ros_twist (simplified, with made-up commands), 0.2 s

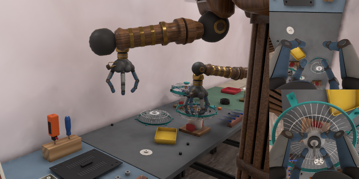R 469 -36 123, 1 0 -100, 97 -23 1, 69, tips 0 -44 178, 44 0 178, 0 45 179, -45 0 179. L 579 418 299, 0 0 -100, 41 91 0, 87, tips 0 54 179, 53 0 179, 0 -53 179, -53 0 179. Base. Camera -731 1031 653, 86 -45 -24, -47 -89 0

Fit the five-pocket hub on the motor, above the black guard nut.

right_twist: {linear: {x: 0.000, y: 0.002, z: -0.001}, angular: {x: 0.00, y: 0.00, z: 2.11}}
right_gripper: {position: 0.069}
right_thumb: {thumb_x: 0.000, thumb_y: 0.000, thumb_z: 0.000}
right_index: {index_x: 0.000, index_y: 0.000, index_z: 0.000}
right_middle: {middle_x: 0.000, middle_y: 0.000, middle_z: 0.000}
right_ring: {ring_x: 0.000, ring_y: 0.000, ring_z: 0.000}
left_twist: {linear: {x: 0.000, y: 0.000, z: 0.000}, angular: {x: 0.00, y: 0.00, z: 0.00}}
left_gripper: {position: 0.088}
left_thumb: {thumb_x: 0.000, thumb_y: 0.000, thumb_z: 0.000}
left_index: {index_x: 0.000, index_y: 0.000, index_z: 0.000}
left_middle: {middle_x: 0.000, middle_y: 0.000, middle_z: 0.000}
left_ring: {ring_x: 0.000, ring_y: 0.000, ring_z: 0.000}
cmd_vel: {linear: {x: 0.000, y: 0.000}, angular: {z: 0.00}}
